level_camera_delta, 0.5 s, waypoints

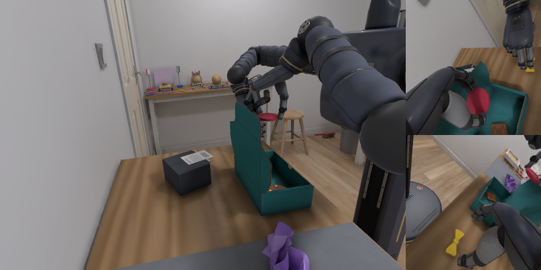R 169 320 831, 0 100 0, 32 0 -95, 81, tips 15 -1 124, 24 94 125, 7 95 125, -10 40 66, -21 39 59. L 164 195 625, 0 100 0, 87 0 -49, 50, tips 15 -12 124, 24 -77 125, 6 -77 125, -10 -43 55, -22 -42 51. Base. Camera 413, -3 37 93, 100 7 0

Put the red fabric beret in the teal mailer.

R500500500500500500501t500500500i500500500m500500500r500500500l500500500 L501620500500501499486t500487499i499506500m500506499r500500500l500500500 B500500500
